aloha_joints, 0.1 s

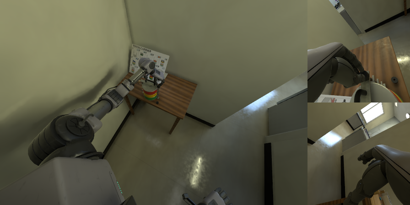R joints -29 13 132 159 54 -170, 363 -267 156, 25 -40 -88, 96 2 27, 96, tips 15 -12 123, 26 105 124, 5 106 125, -16 106 122, -40 102 103. L joints 26 40 75 63 -79 -47, 550 492 211, -1 0 -100, -78 62 1, 6, tips 15 -37 124, 21 -57 125, 5 -58 126, -11 -40 66, -27 -38 59. Torso joints 587. Base. Head 55 60. Camera 198 55 883, 28 41 -87, 82 -57 0
[0.449, 0.691, 1.312, 1.101, -1.378, -0.824, 0.06, 0.015, -0.037, 0.124, 0.021, -0.057, 0.125, 0.005, -0.058, 0.126, -0.011, -0.040, 0.066, -0.027, -0.038, 0.059, -0.499, 0.218, 2.302, 2.784, 0.935, -2.969, 1.00, 0.015, -0.012, 0.123, 0.026, 0.105, 0.124, 0.005, 0.106, 0.125, -0.016, 0.106, 0.122, -0.040, 0.102, 0.103, 0.587, 0.000, 0.000, 0.000, 0.967, 1.049]

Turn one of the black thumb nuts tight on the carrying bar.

[0.285, 0.659, 1.540, 0.762, -1.194, -0.170, 0.06, 0.015, -0.037, 0.124, 0.021, -0.058, 0.126, 0.005, -0.058, 0.125, -0.011, -0.040, 0.066, -0.027, -0.038, 0.060, -0.497, 0.219, 2.301, 2.783, 0.935, -2.968, 1.00, 0.015, -0.012, 0.123, 0.026, 0.105, 0.124, 0.005, 0.106, 0.125, -0.016, 0.106, 0.122, -0.040, 0.102, 0.103, 0.587, 0.000, 0.000, 0.000, 0.966, 1.049]
